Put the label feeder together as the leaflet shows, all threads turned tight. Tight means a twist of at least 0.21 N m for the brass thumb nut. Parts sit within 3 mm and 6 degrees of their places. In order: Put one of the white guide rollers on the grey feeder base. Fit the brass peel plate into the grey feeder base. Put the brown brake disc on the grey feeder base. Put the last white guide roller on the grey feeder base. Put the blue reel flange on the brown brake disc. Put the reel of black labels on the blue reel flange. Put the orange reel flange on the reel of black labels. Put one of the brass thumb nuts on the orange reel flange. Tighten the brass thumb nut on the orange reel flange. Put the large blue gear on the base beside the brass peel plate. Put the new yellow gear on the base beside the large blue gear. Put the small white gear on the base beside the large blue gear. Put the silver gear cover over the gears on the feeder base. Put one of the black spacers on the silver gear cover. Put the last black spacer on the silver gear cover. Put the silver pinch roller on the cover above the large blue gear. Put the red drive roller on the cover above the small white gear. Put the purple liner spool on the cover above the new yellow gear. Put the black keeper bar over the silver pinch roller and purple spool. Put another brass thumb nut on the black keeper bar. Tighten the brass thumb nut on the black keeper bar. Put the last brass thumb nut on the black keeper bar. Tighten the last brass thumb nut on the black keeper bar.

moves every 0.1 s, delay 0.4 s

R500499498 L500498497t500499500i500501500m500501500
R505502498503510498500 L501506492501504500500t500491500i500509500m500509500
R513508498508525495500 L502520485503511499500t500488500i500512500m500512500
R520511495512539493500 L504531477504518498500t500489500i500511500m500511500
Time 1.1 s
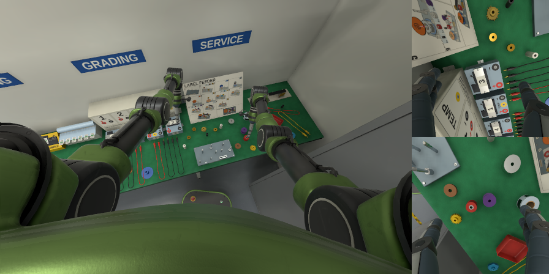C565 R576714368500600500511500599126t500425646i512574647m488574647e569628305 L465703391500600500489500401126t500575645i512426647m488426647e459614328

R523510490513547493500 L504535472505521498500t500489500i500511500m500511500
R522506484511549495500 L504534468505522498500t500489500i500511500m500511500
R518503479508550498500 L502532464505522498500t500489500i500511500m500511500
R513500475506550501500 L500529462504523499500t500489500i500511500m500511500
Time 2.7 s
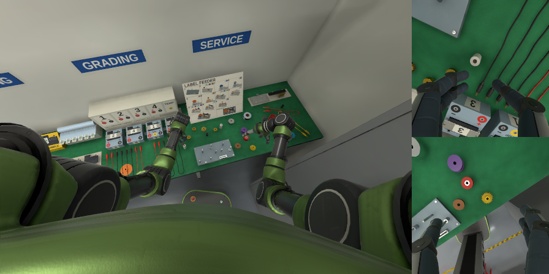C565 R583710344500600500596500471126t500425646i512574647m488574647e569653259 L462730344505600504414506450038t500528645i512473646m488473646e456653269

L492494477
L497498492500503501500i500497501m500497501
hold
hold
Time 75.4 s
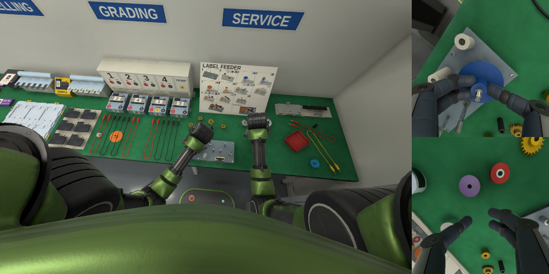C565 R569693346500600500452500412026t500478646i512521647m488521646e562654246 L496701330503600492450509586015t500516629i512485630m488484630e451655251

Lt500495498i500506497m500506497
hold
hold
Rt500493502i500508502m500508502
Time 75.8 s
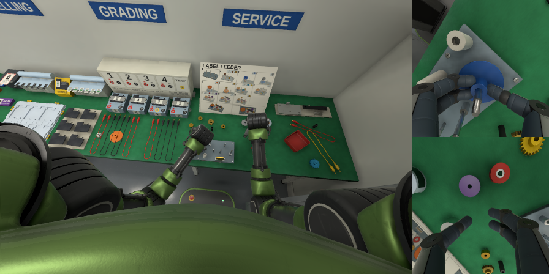C565 R569693346500600500452500412026t500478646i512521647m488521646e562654246 L496704331503600492450509586015t500516629i512485630m488484630e451655251

Rt500476505i500525505m500525505
Rt500461503i500537503m500537503
Rt500459499i500544498m500544498
Rt500468495m500532496
Ri500519496m500519496
hold
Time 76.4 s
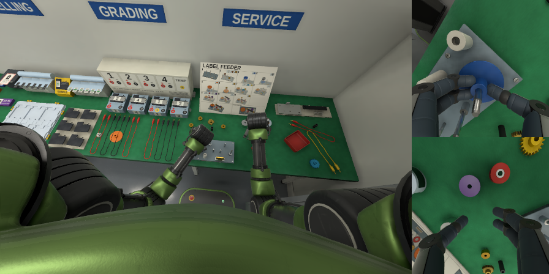C565 R569693346500600500452500412082t500449651i512548652m488548651e562654246 L496704331503600492450509586015t500517629i512485630m488484630e451655251

Ri500503499
R502498501t500503499i500496499m500497499 Lt500496499i500504498m500505498
R511493507500501500500t500511499i500488499m500489499 Lt500499499i500501499m500502499
R523487516t500511500m500489500 L500499499t500501500i500499500m500499500
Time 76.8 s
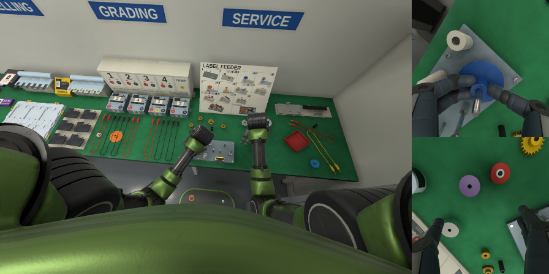C565 R569693346500600500452500412126t500426646i512574647m488573647e562654246 L496704330503600492450509586015t500517629i512485630m488484630e451655251

R536487525500503499500t500511500i500490500m500489500 L500497500t500502500i500498500m500498500
R545491531500503499500t500511500i500489500m500489500 L500494500t500503500i500496500m500496500
R550497533500504499500t500511500i500488500m500489500 L499481500t500504500i500495500m500495500
R551502534501503500500t500511500i500489500m500489500 L497466499t500504500i500495500
R549510532501503500500t500511500i500489499m500489499 L488454501501500500500i500497500
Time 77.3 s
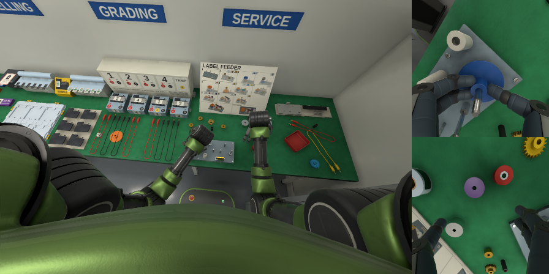C565 R574690349500600500451500413110t500436646i512562647m488563647e562654251 L496704331504600492450509586017t500518629i512484630m488483631e451655251

R545519530501503500500t500502500i500498500m500499500 L478450502501499500500
R533528521t500506500i500495500m500496500 L464456505502498500500
R520531513t500502499i500499500m500499500 L453465506502498501500
R508523505501501499500t500505500i500495500m500495500 L445477507502498502500
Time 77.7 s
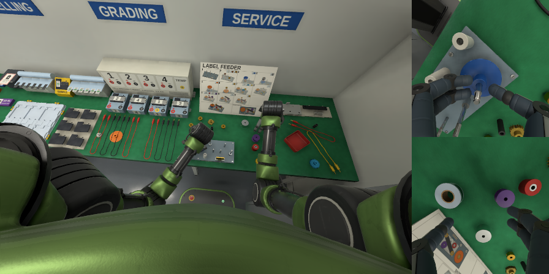C565 R591690361500600500448500415085t500448646i512550647m488550647e567651264 L496696331504600492450509586026t500522629i512479630m488479631e452655251

Rt500502499i500498499m500497500 L441486507502498502500
Rt500504500i500497500m500497500 L439493508502498502500
Rt500500499i500500499m500499499 L438498508502498502500
L439502508502498502500
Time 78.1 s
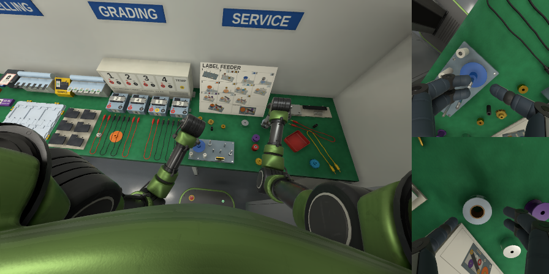C565 R602700368500600500446499416074t500454645i512545646m488546647e570649270 L480681333504600495448506585028t500523629i512478630m488478631e450655249

R500500499 L440506509503497502500
L442514508
L446522507503498502500
L458531505
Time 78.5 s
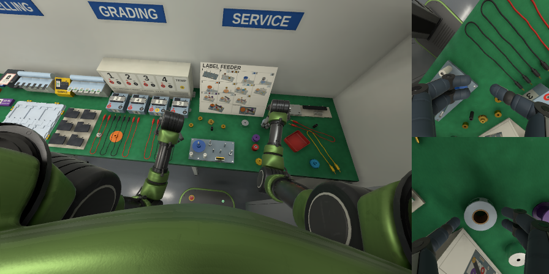C565 R602701368500600500445500416070t500456645i512543646m488543646e570649270 L459679337502600497446504584028t500523629i512478630m488478631e451654245

L471535503502499501500
L485527502
L494514500
hold
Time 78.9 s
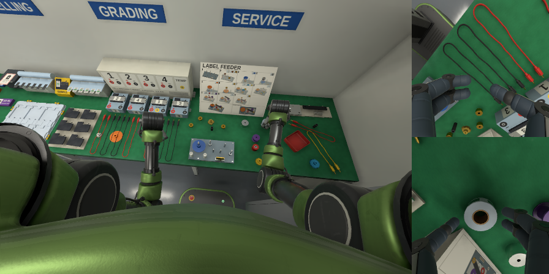C565 R602701368500600500445500416071t500455644i512543645m488543646e570649270 L441686340501600499444501583028t500523629i512478630m488478631e452654242

hold
hold
R501502499
R502506499499500500500
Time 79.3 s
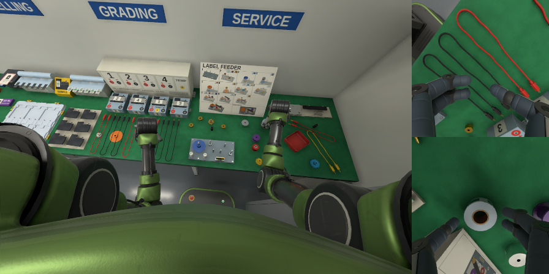C565 R602701368500600500445500416071t500455644i512543645m488543646e570649270 L437693340501600500444500583028t500523629i512478630m488478631e453654241

R502510499
R501511499
R500510499
R499508499
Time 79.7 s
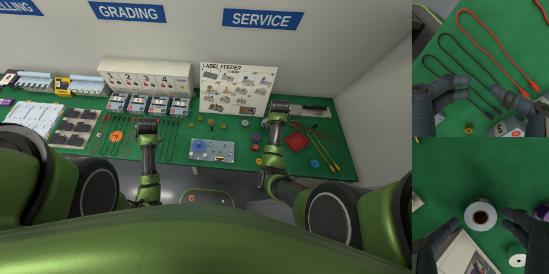C565 R603702368500600500445500416071t500455644i512543645m488543646e570649270 L437693340501600500444500583028t500523629i512478630m488478631e453654241

R499505499
hold
R500500499
hold
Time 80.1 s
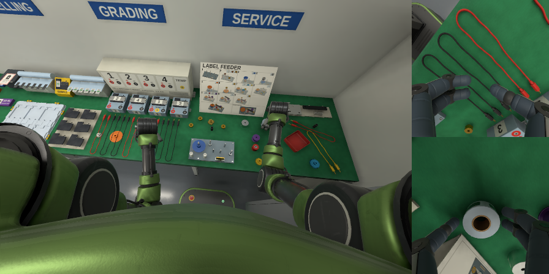C565 R603706368500600499445500416071t500455644i512543645m488543646e570649270 L437693340501600500444500583028t500523629i512478630m488478631e453654241

hold
Rt500505493i500495493m500495493
hold
Rt500505493i500495493m500496493
Rt500505493i500496493m500496493
Rt500505493i500495493m500495493
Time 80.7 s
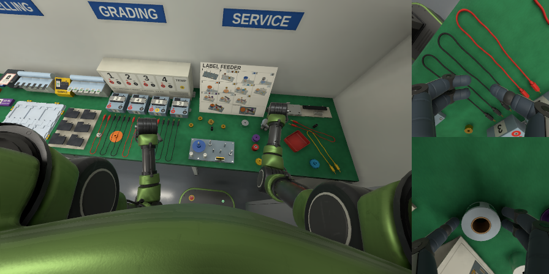C565 R603706368500600499445500416068t500457643i512542644m488542645e570649270 L437693340501600500444500583028t500523629i512478630m488478631e453654241

Rt500505493i500495493m500495493
Rt500502498i500498498m500495496
Rt500503501i500498501m500499501
Rt500507500i500496501m500497502
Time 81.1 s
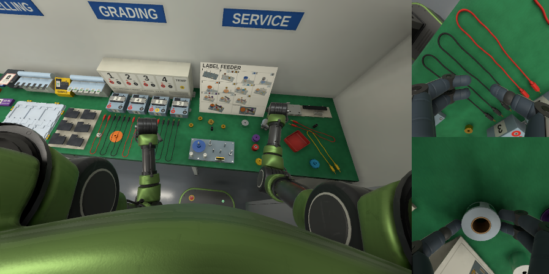C565 R603706368500600499445500416054t500464634i512535635m488535635e570649270 L437693340501600500444500583028t500523629i512478630m488478631e453654241

Rt500511498i500493500m500494501
R499490499m500493499
R498473498500499500500t500509497i500492498m500492498
R492456497
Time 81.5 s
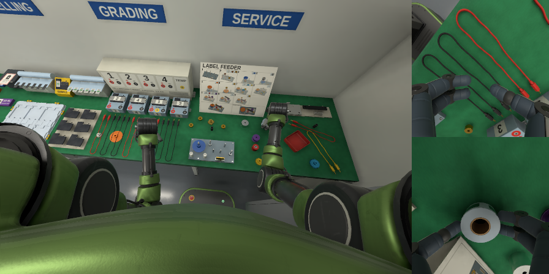C565 R603706368500600499445500416051t500466633i512534633m488534634e570649270 L437693340501600500444500583028t500523629i512478630m488478631e453654241

R485445494500497500500
R473446489500496500500
R462452485500494500500
R451464481500493501500
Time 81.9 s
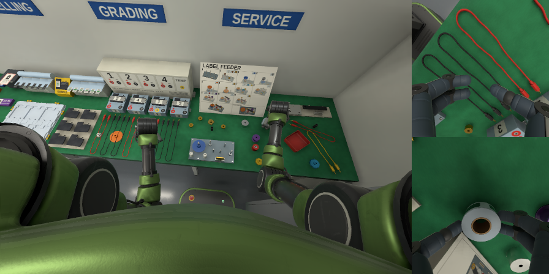C565 R602699368500600500446500416050t500466632i512533634m488534634e570649270 L437693340501600500444500583028t500523629i512478630m488478631e453654241

R444475479500492501500
R440485477500492501500
R439493477500491500500
R439498476499491500500
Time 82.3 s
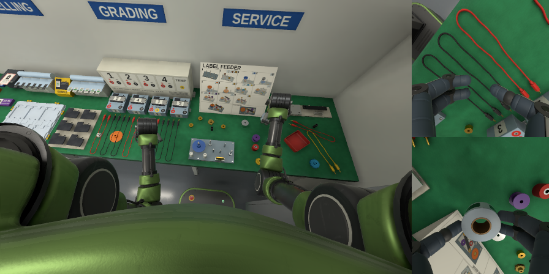C565 R588681363500600500452500412050t500466632i512533634m488534634e567651267 L437693340501600500444500583028t500523629i512478630m488478631e453654241

R439499476499491500500
R438499476500492501500
R438500476500491501500
R439500476500491501500
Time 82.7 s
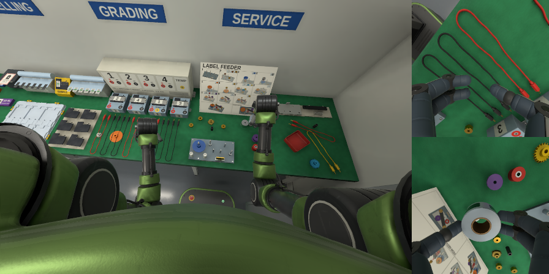C565 R567679355501600500462500408050t500466632i512533634m488534634e562653259 L437693340501600500444500583028t500523629i512478630m488478631e453654241

R439500477500491501500
R439499477500491501500
R438499476499491501500
R439500476499491501500
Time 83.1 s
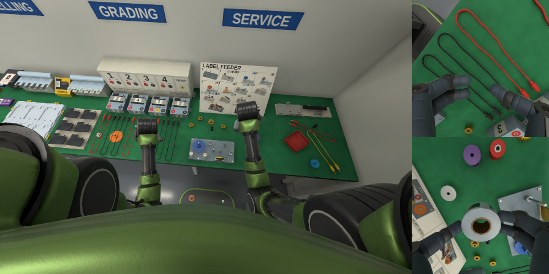C565 R545679348501600500472500404050t500466632i512533634m488534634e559654253 L437693341501600500444500583028t500523629i512478630m488478631e453654241

R438500477500492501500
R439502477500492501500
R439504476500491501500
R445509478500492501500
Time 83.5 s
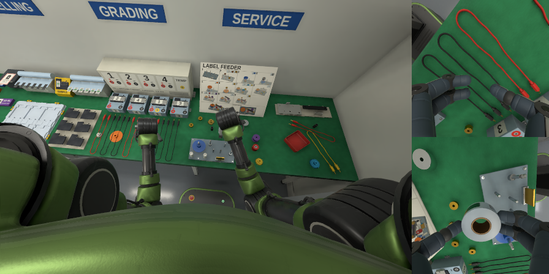C565 R523679340500600500482500402050t500466632i512533634m488534634e557654251 L437693341501600500444500583028t500523629i512478630m488478631e453654241

R455514482500493500500
R470514488
hold
R496503497500499501500
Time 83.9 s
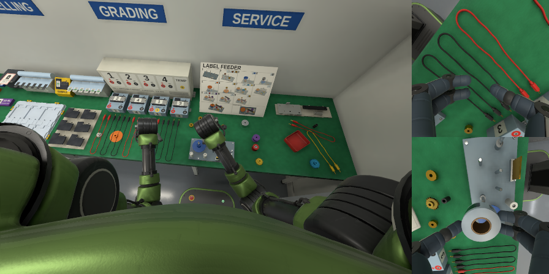C565 R505680333500600500491500400050t500466632i512533634m488534634e553654252 L437693341501600500444500583028t500523629i512478630m488478631e453654241

hold
hold
hold
R501501499499500500500
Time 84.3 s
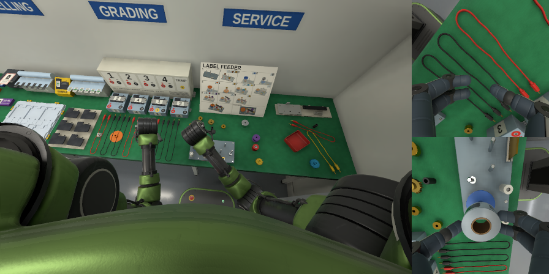C565 R497684331500600500495500400050t500466632i512533634m488534634e551653252 L437693341501600500444500583028t500523629i512478630m488478631e453654241

R501505500498500500500
R501510500
R501514500
R501518499
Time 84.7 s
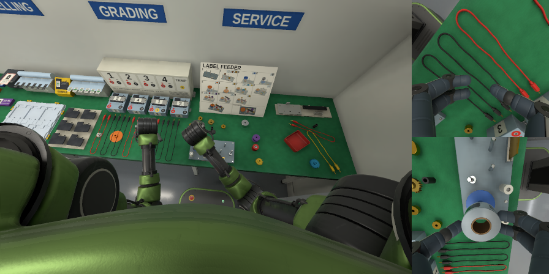C565 R497684331500600500495500400050t500466632i512533634m488534634e552653252 L437693341501600500444500583028t500523629i512478630m488478631e453654241

R501523499
R501524499
R501519499
R501512499
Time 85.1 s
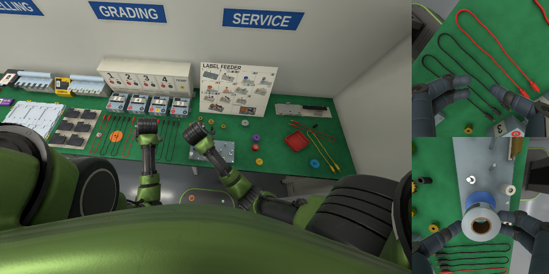C565 R497690331500600498495498400050t500466632i512533634m488534634e552653251 L437693341501600500444500583028t500523629i512478630m488478631e453654241

R501506499
R501503498
R500501498
R499501498
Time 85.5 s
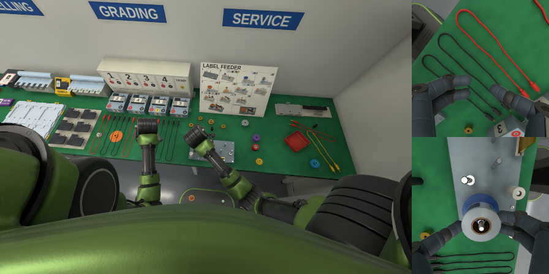C565 R497696331500600498495498400050t500466632i512533634m488534634e553654250 L437693341501600500444500583028t500523629i512478630m488478631e453654241

R499501499
R499501500
R500501501
R502501501
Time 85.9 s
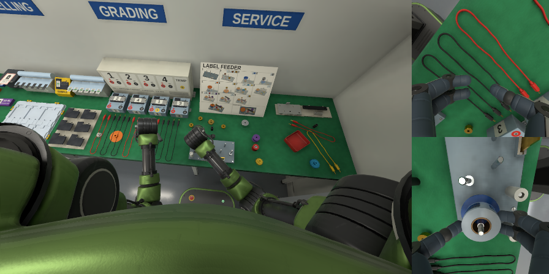C565 R497697330500600498495498400050t500466632i512533634m488534634e553654250 L437693341501600500444500583028t500523629i512478630m488478631e453654241

R503501499
hold
R500500497
R499501497
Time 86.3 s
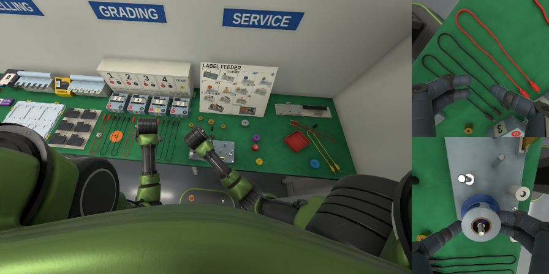C565 R497698331500600498495498400050t500466632i512533634m488534634e553654250 L437693341501600500444500583028t500523629i512478630m488478631e453654241

R498501499
R499501501
R500501502
R502502501
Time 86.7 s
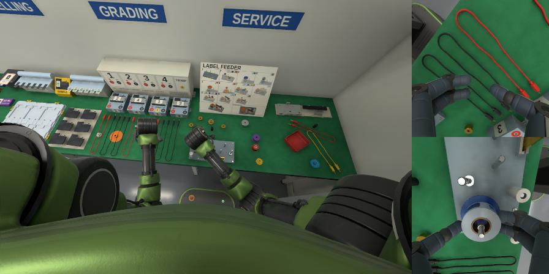C565 R497699330500600498495498400050t500466632i512533634m488534634e553654250 L437693341501600500444500583028t500523629i512478630m488478631e453654241

R502503499
R501503497
R500503497
hold
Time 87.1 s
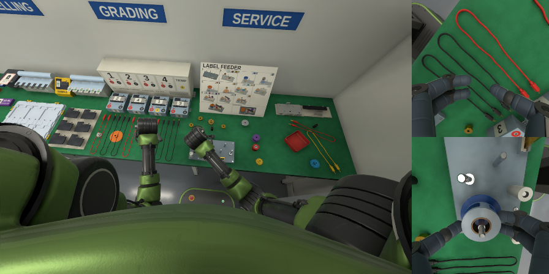C565 R497699331500600498495498400050t500466632i512533634m488534634e553654250 L437693341501600500444500583028t500523629i512478630m488478631e453654241

hold
hold
R501501500
R501502500500501499500
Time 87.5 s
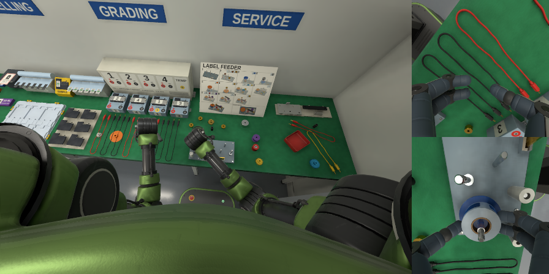C565 R497700331500600498495498400050t500466632i512533634m488534634e553654250 L437693341501600500444500583028t500523629i512478630m488478631e453654241

hold
Rt500508498i500492497m500492497
R501500499500500500500
hold
hold
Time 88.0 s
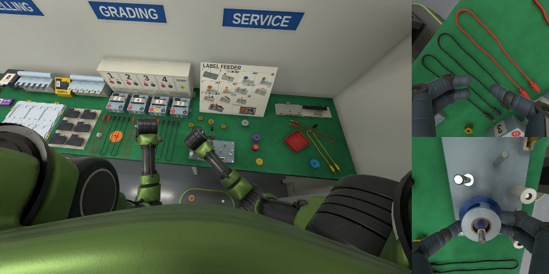C565 R497701331501600498494498400050t500466632i512533633m488533634e553654250 L437693341501600500444500583028t500523629i512478630m488478631e453654241

Rt500506499i500495499m500495499 L488491501500497500500t500503500i500497500m500497500
R501498499t500502500i500498500m500498500 L474485503500495500500
R501497499t500499501i500501501m500501501 L457483505500492500500t500503500i500497500
R501494500t500498503i500502503m500502503 L447487506500491501500
R502480500500501500500t500497505i500502505m500502505 L441492507500490501500
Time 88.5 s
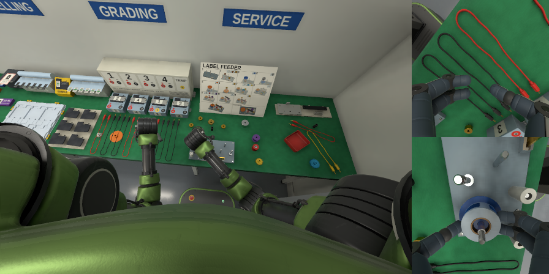C565 R497701331501600498494498400050t500466632i512533633m488533633e553654250 L437693341501600500444500583028t500523629i512478630m488478631e453654242

R507466501t500497505 L439496507500490501500
R522459504500504500500t500498504i500503504m500503504 L439498507500490501500
R539463508500507500500t500498502 L439499506500490501500
R553474511500510500500 L440500507500490501500
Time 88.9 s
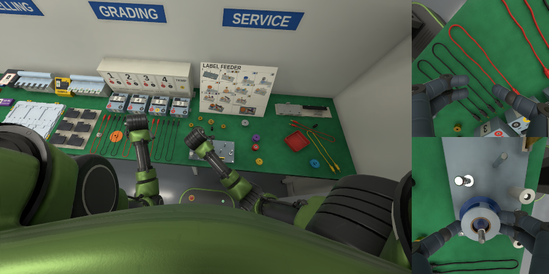C565 R497699331501600498494498400055t500463635i512535636m488536636e553654250 L419688343501600500435500576034t500526629i512475631m488475631e453655249

R561483512500511500500i500501501 L440502507500490501500
R564492512501511499500 L441507507500490501500
R564495513501511499500 L442514506500490501500
R564498512501511499500 L448525506500491501500
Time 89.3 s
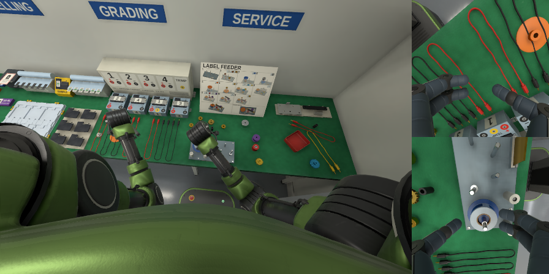C565 R506687333500600498489498401061t500460639i512538640m488538640e555654250 L401688346501600500427500569034t500526629i512475631m488475631e449654260

R564499513501511500500 L456534505500492501500
R565501513501511500500 L471538503
R565503513500511499500 L484536501500497501500
R564506513501512499500 L495524500
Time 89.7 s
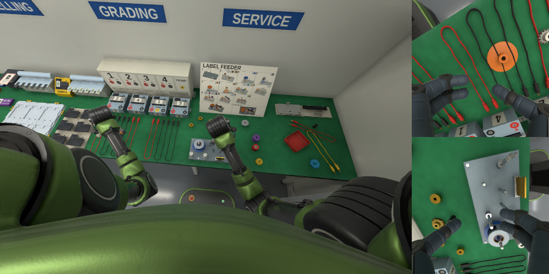C565 R528684337500600499476499403062t500460639i512539640m488539640e559654246 L379691349501600500419501559034t500526629i512475631m488475631e440652269

R562511512501511499500 L499511499
R553519510501509499500
R541525508501507499500
R524521504
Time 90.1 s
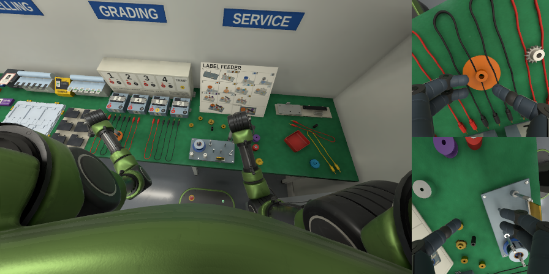C565 R550684342500600499463499407062t500460639i512539640m488539640e561654245 L369704350501600499416501554034t500526629i512475631m488475631e437651272

hold
R503503499500501500500
R500500499
R500499499
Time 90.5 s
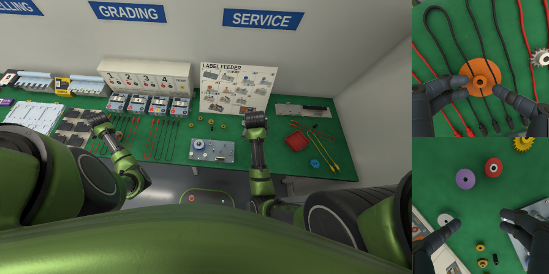C565 R567691345500600500453500412062t500460639i512539640m488539640e562654246 L369706350500600500416500554034t500526629i512475631m488475631e437651272

hold
hold
hold
L501498500
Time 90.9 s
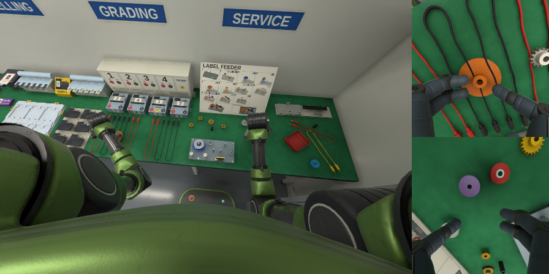C565 R569693346500600500452500412062t500460639i512539640m488539640e562654246 L369706350500600500416500554034t500526629i512475631m488475631e437651272

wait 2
L500501498
L499503498501500500500
L499507498
L500509499
L501509499
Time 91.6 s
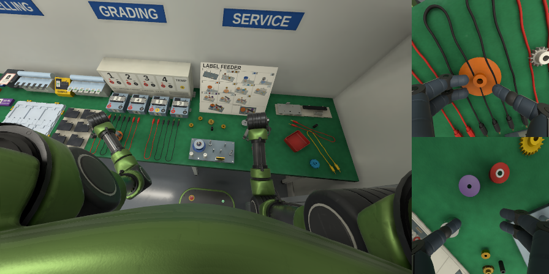C565 R569693346500600500452500412062t500460639i512539640m488539640e562654246 L369706350500600500416500554034t500526629i512475631m488475631e437651272

L501507499
L501504499
hold
hold
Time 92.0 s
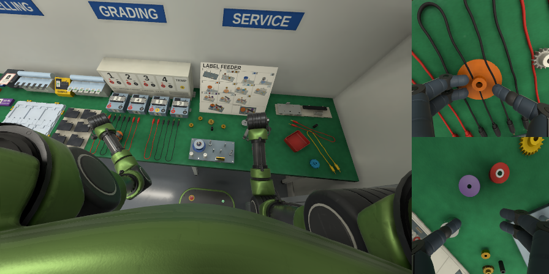C565 R569693346500600500452500412062t500460639i512539640m488539640e562654246 L369709350500600500416500554034t500526629i512475631m488475631e437651272

hold
Lt500495500i500505500m500505500
hold
Li500505500m500505500
Lt500495500i500505500m500505499
Lt500495500i500505500m500505499
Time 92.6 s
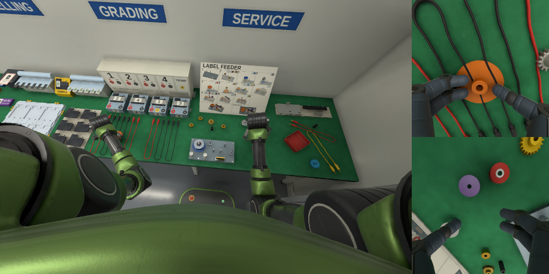C565 R569693346500600500452500412062t500460639i512539640m488539640e562654246 L369710350500600500416500554033t500526629i512476631m488476631e437651272

Li500505500m500505500
L500499499t500495500i500505500m500505500
Lt500501500i500499500m500505500
Lt500499499i500501499m500501499
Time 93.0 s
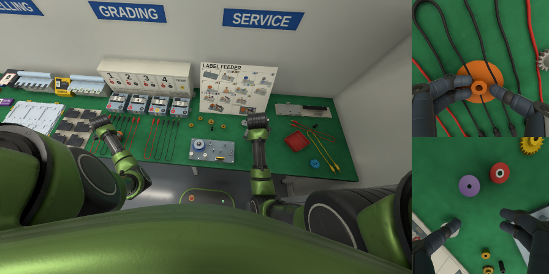C565 R569693346500600500452500412062t500460639i512539640m488539640e562654246 L369710350500600500416500554022t500520629i512481631m488481631e437651272

Lt500496497i500503498m500502498
Lt500494497i500504498m500502498
Lt500495498i500503499
L502489499
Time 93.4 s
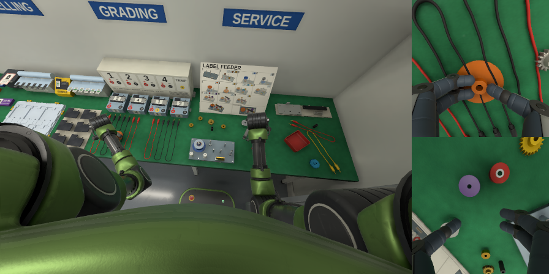C565 R569693346500600500452500412062t500460639i512539640m488539640e562654246 L369710350500600500416500554017t500518630i512483631m488485631e437651272

L503472499
L509455498i500504498
L518445496500501500500m500504498
L532446494500502500500
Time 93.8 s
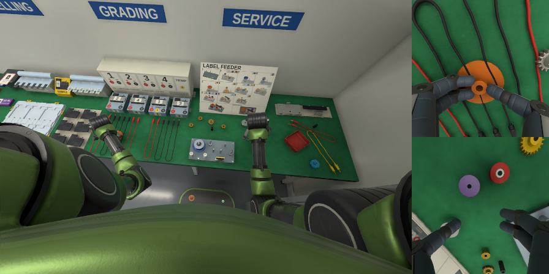C565 R569693346500600500452500412062t500460639i512539640m488539640e562654246 L369709350500600500416500554016t500517629i512483631m488484630e437651272

L545453493500503500500t500495498i500505498
L555465492m500505497
L562477491499503499500t500494497
L566487489499503499500i500506497
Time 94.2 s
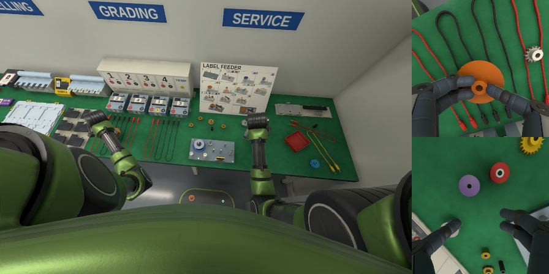C565 R569693346500600500452500412062t500460639i512539640m488539640e562654246 L373695349500600501416499555016t500517629i512483631m488484630e439652270

L567494489499504499500
L568498489500503500500
L568500490500503500500
L568500490500503499500
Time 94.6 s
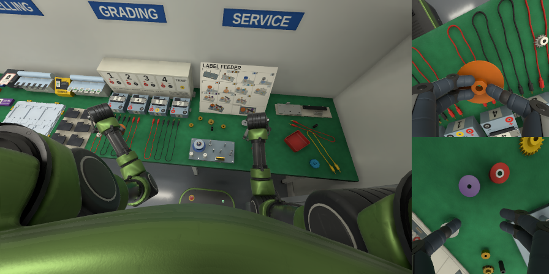C565 R569693346500600500452500412062t500460639i512539640m488539640e562654246 L394683346500600500418499558016t500516628i512484631m488484630e447654263

L567500490500503499500
L567500489500503499500
L567500489500503499500
L567499490500504499500
